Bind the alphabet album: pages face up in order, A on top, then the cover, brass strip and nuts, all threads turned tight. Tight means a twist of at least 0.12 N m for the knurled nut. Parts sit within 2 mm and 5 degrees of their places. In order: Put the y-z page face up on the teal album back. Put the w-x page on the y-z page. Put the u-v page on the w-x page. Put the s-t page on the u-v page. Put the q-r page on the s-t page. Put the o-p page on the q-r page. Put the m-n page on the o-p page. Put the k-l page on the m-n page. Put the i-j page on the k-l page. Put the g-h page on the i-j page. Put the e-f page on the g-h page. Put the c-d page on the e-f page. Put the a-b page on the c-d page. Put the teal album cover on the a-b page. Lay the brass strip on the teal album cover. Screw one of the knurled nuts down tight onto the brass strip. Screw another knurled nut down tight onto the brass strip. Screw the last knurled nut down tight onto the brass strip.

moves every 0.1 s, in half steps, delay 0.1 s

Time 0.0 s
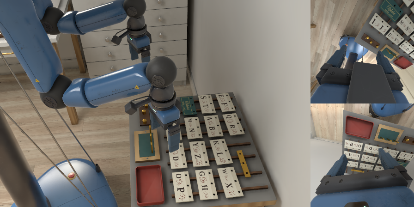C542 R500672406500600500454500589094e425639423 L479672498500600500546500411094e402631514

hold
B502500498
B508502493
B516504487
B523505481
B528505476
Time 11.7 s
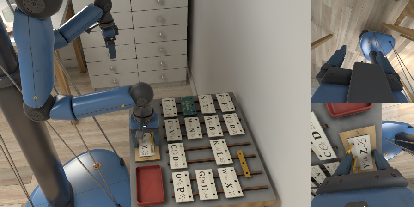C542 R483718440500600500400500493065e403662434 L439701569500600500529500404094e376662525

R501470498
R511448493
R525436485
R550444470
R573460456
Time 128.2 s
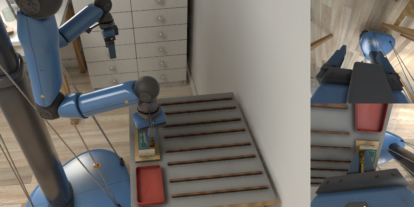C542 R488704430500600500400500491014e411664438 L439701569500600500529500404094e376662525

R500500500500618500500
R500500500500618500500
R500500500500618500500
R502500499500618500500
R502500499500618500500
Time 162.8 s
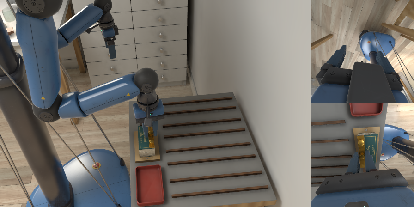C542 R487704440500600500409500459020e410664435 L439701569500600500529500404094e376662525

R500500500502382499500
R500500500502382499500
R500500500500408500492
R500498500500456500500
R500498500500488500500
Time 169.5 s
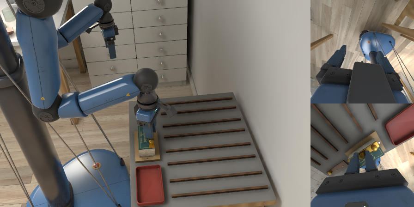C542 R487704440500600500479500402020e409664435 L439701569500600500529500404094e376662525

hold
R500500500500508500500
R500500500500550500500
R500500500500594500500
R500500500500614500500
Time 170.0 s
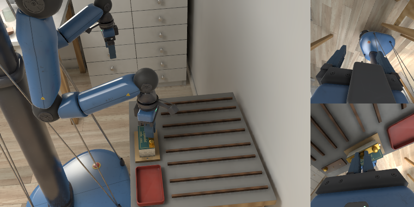C542 R487704440500600500459500409014e409664435 L439701569500600500529500404094e376662525

R500500500500618500500
R500500500500618500500
R500500500500620500500
R500500500500620500500
R500500500500618500500
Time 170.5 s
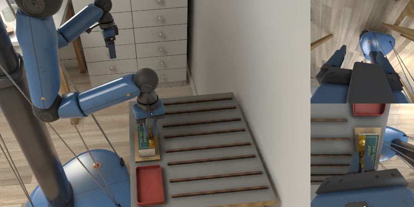C542 R487705440500600500400500497014e409664435 L439701569500600500529500404094e376662525

R500500500500618500500
R500500500500618500500
R500500500500618500500
R500500500500618500500
R500500500500618500500
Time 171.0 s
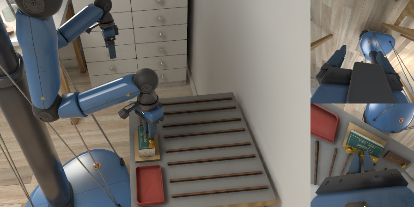C542 R487705440500600500453500588014e409664435 L439701569500600500529500404094e376662525

R500500500500618500500
R500500500500620500500
R500500500500620500500
R500500500501618502500
R500500500501618502500
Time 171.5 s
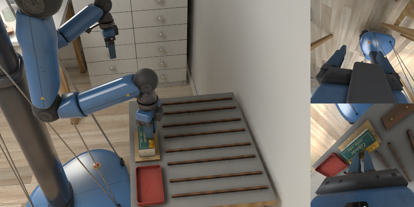C542 R487705440500600500559500580014e409664435 L439701569500600500529500404094e376662525

R500500500498618501500
R500500500498618501500
R500498500500618500500
R500498500500618500500
R500498500500618500500
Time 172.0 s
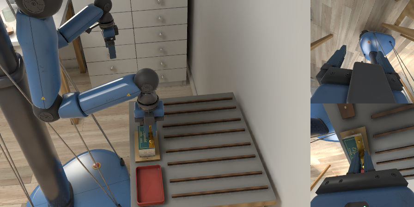C542 R487705440500600500598500482014e410664435 L439701569500600500529500404094e376662525

R500498500499618498507
R500498500498620499500
R500498500498612501500
R500498500500568500500
R500500500500524500500
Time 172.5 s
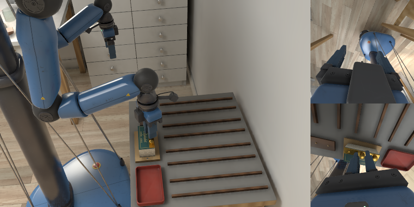C542 R487704440500600500533500406021e409664435 L439701569500600500529500404094e376662525

hold
hold
hold
hold
R500500500500450500500
R500500500502400499500
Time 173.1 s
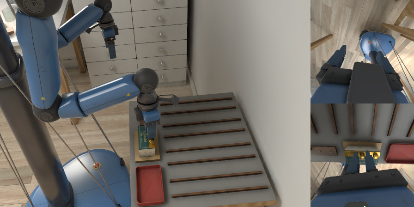C542 R487705440500600500543500410021e409664435 L439701569500600500529500404094e376662525

R500500500502384499500
R500500500500382500500
R500500500500382500500
R500500500500382500500
R500498500500382500500
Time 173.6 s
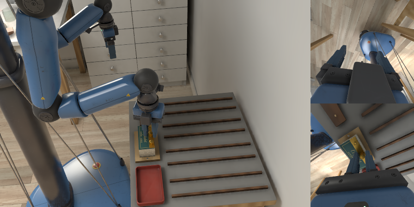C542 R487705440500600500600500498021e409664435 L439701569500600500529500404094e376662525

R500498500500382500500
R500500500500380500500
R500500500500380500500
R498500501500382500500
R500500500500382500500
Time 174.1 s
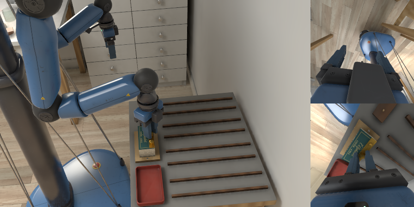C542 R487705440500600500545500589021e409664435 L439701569500600500529500404094e376662525

R500500500501382502500
R500500500501382502500
R500500500500382500500
R500498500502382499500
R500498500502382499500
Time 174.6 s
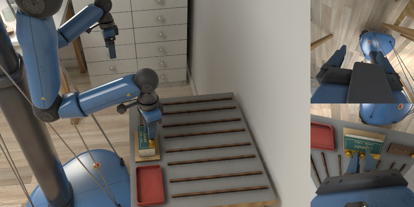C542 R487705440500600500439500580021e410664435 L439701569500600500529500404094e376662525

R500500500500380500500
R499500498500380500500
R500500500500382500500
R500500500499382498500
R500500500500382500500
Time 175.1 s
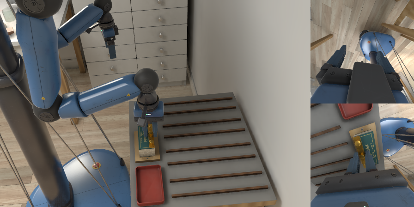C542 R487705440500600500402500480021e409664435 L439701569500600500529500404094e376662525

R500498500500382500500
R500498500502382499500
R500500500502382499500
R500500500500390500491
R500500500500430500500
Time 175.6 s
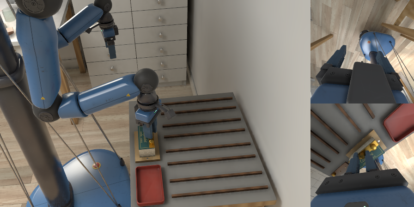C542 R487705440500600500473500404021e409664435 L439701569500600500529500404094e376662525

hold
hold
hold
hold
R500500500500508500500
R500500500500550500500
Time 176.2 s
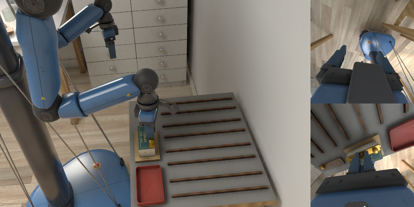C542 R487705440500600500483500402014e409664435 L439701569500600500529500404094e376662525

R500500500500594500500
R500500500498614501500
R500500500498618501500
R500500500500618500500
R500500500500618500500
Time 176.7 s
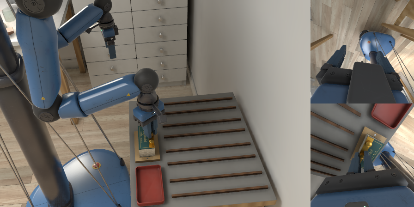C542 R487705440500600500411500454014e409664435 L439701569500600500529500404094e376662525

R500500500500618500500
R500500500500618500500
R500500500500620500500
R500500500498620501500
R500500500498618501500
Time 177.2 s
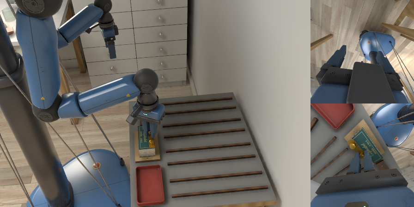C542 R487705440500600500420500560014e409664435 L439701569500600500529500404094e376662525

R500500500500618500500
R500500500500618500500
R500500500500618500500
R500500500500618500500
R500500500500618500500
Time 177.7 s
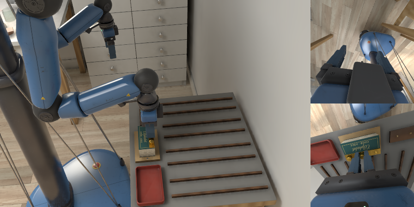C542 R487705440500600500518500598014e409664435 L439701569500600500529500404094e376662525

R500500500500620500500
R500500500500620500500
R500500500500618500500
R500500500498618501500
R500498500498618501500
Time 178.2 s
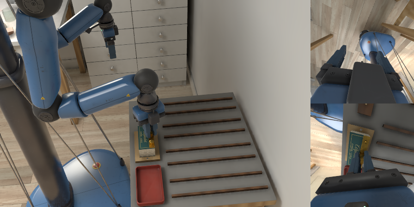C542 R487705440500600500596500526014e409664435 L439701569500600500529500404094e376662525

R500498500500618500500
R500498500500618500500
R500498500500618500506
R500498500500618500500
R500498500498612501500
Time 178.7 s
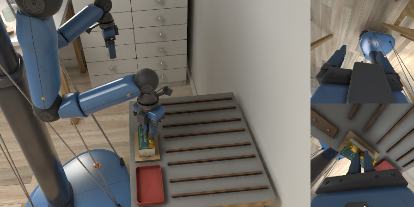C542 R487705440500600500566501425014e409664435 L439701569500600500529500404094e376662525

R500498500498570501500
R500498500500524500500
hold
hold
hold
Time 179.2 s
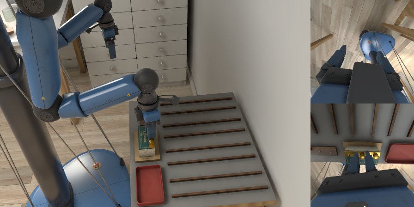C542 R487705440500600500529500404020e410664435 L439701569500600500529500404094e376662525

hold
R500500500500450500500
R500500500500400500500
R500500500500384500500
R500500500502382499500
R500500500502382499500
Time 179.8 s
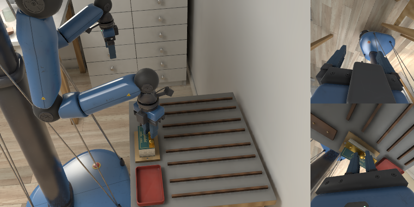C542 R487705440500600500589500455020e410664435 L439701569500600500529500404094e376662525

R500500500500382500500
R500500500500382500500
R500500500500380500500
R500498500502380499500
R498498501502382499500
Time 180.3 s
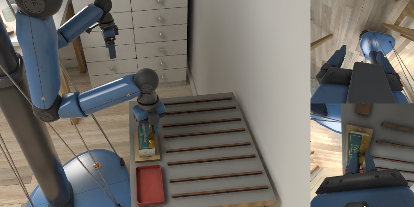C542 R487705440500600500579500562020e409664435 L439701569500600500529500404094e376662525

R499500498500382500500
R500500500500382500500
R500500500500382500500
R500500500500382500500
R500500500500382500500
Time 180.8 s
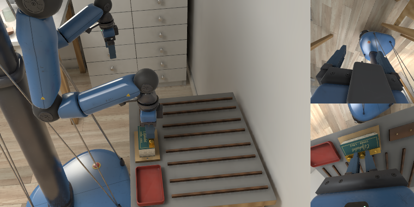C542 R487705440500600500480500598020e409664435 L439701569500600500529500404094e376662525

R500500500500380500500
R500498500500380500500
R500498500500382500500
R500500500500382500500
R500500500500382500500
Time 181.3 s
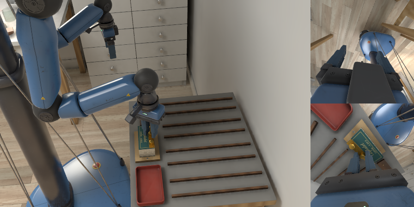C542 R487705440500600500403500524020e409664435 L439701569500600500529500404094e376662525

R500500500500382500500
R500500500500390500479
R500500500500430500500
hold
hold
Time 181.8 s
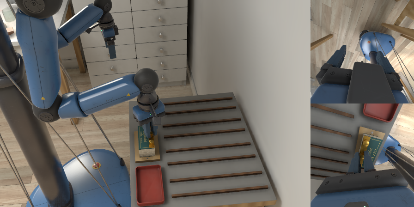C542 R487705440500600500413500451014e409664435 L439701569500600500529500404094e376662525

R500500500500508500500
R500500500500550500500
R500500500500594500500
R500500500500614500500
R500498500500618500500
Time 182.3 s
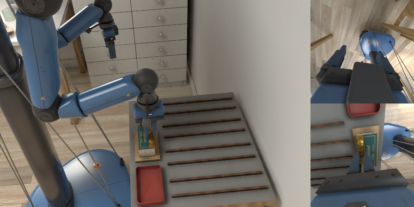C542 R487705440500600500400500507013e409664435 L439701569500600500529500404094e376662525

R500498500500618500500
R500498500500618500500
R500498500500620500500
R500498500500620500500
R500498500500618500500
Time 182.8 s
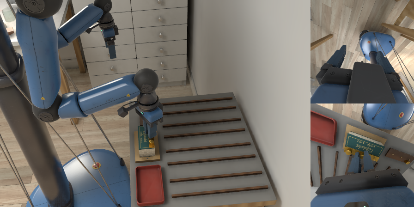C542 R487705440500600500464500593013e409664435 L439701569500600500529500404094e376662525

R500498500500618500500
R500498500500618500500
R500498500500618500500
R500498500498620501500
R500498500500620500500
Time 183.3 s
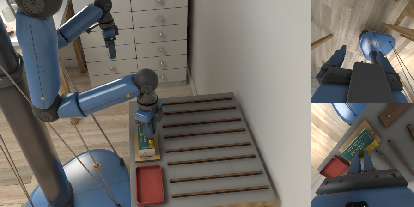C542 R487705440500600500567500574014e409664435 L439701569500600500529500404094e376662525

R500498500500620500500
R500498500500612500510
R500498500500570500507
R500500500500526500500
hold
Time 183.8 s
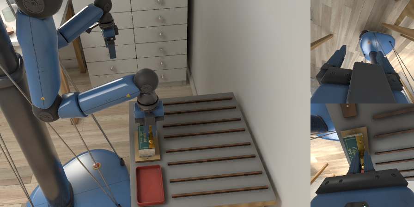C542 R487705440500600500600500507013e409664435 L439701569500600500529500404094e376662525

hold
hold
R500498500500500500479
hold
hold
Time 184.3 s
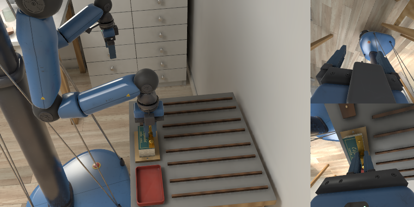C542 R487705440500600500600500507013e409664435 L439701569500600500529500404094e376662525

hold
R500498500500508500500
R500498500500550500500
R500498500500594500500
R500498500500614500500
R500500500498620501510
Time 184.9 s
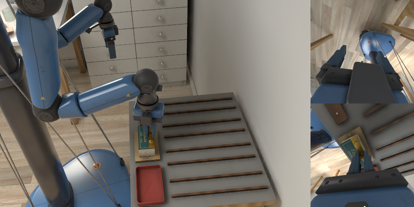C542 R487705440500600500592500461014e409664435 L439701569500600500529500404094e376662525

R500500500498620501507
R500500500500612500500
R500500500500570500500
R500500500500526500500
hold
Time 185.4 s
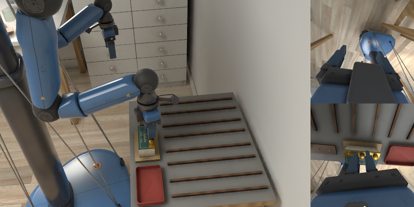C542 R487705440500600500530500405022e409664435 L439701569500600500529500404094e376662525

hold
hold
hold
R500494500500454500507
R500488500500410500500
R500482506500394500500
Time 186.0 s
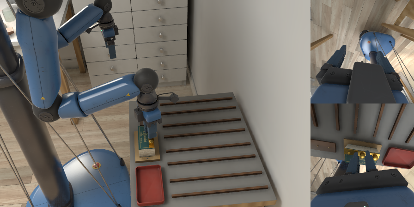C542 R487704440500600500559500419026e410664435 L439701569500600500529500404094e376662525

R498478517500392500500
R497484534500392500500
R494494547500392500500
R491500558500392500500
R490500565502392501500
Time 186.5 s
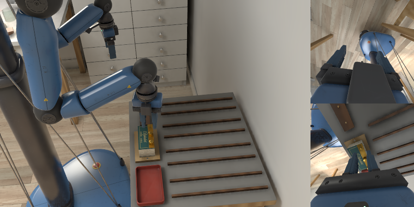C542 R486701450500600499600500508028e411664432 L439701569500600500529500404094e376662525

R491500567502394501500
R493502566501394502500
R493504566500392500500
R493504566502392499500
R490506565502394501500
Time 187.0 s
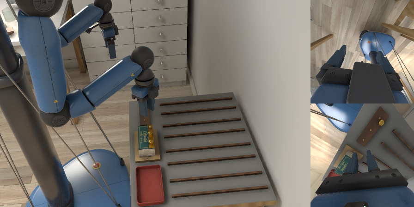C542 R484701468500600499545500589028e417665430 L439701569500600500529500404094e376662525

R492508564502394501500
R492512564501392502500
R493514560500394500500
R493518552502394499500
R495522543502392501500
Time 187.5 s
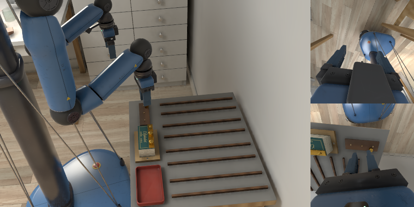C542 R482705485500600500448501585028e424665433 L439701569500600500529500404094e376662525

R495524528501392502500
R498524517502392499500
R498518509502394499500
R499512502500400500500
R500506500500438500500
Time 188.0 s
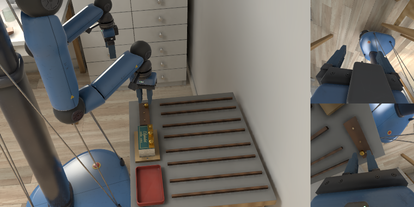C542 R481711490500600500400500502028e425665434 L439701569500600500529500404094e376662525

R500502500500478500500
hold
hold
R503510503
R505522505
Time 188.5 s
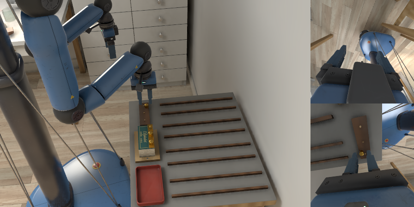C542 R481712490500600500400500492028e426665434 L439701569500600500529500404094e376662525

R503524503
R500520500
R500514500
R500508500
hold
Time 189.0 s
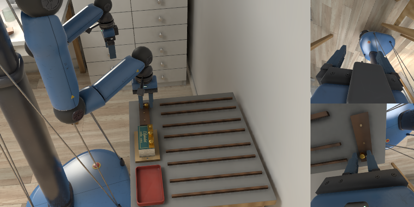C542 R482717491500600500400500493028e426665434 L439701569500600500529500404094e376662525

hold
R500500500500500500484
hold
hold
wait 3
R500498500
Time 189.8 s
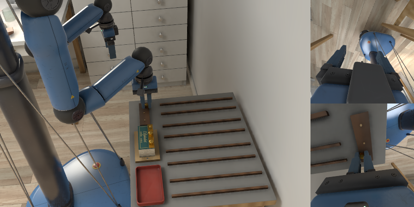C542 R482717490500600500400500493014e426665434 L439701569500600500529500404094e376662525

R500486500
R499470496
R501450481
R504440462
R509446433
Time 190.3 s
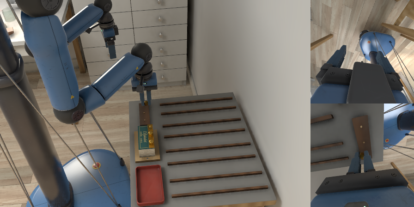C542 R482709488500600500400500493014e425665433 L439701569500600500529500404094e376662525

R511460410
R512476397
R513488395500500500500
R510494406
R508498423
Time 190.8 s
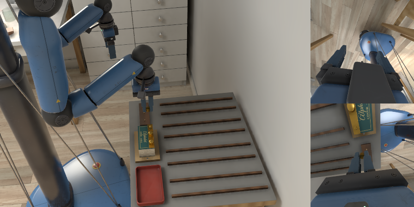C542 R485701463500600501400500493014e414664430 L439701569500600500529500404094e376662525

R506502447
R506506467
R502506483
R500502494
hold
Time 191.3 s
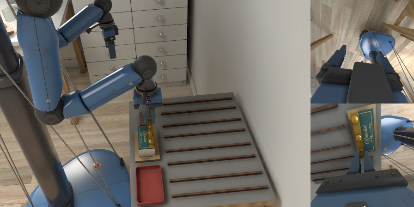C542 R486701452500600500400500493014e412664432 L439701569500600500529500404094e376662525

hold
R500500492500462500500
R502502485500422500500
R501504489500406500500
R501504496500400500500
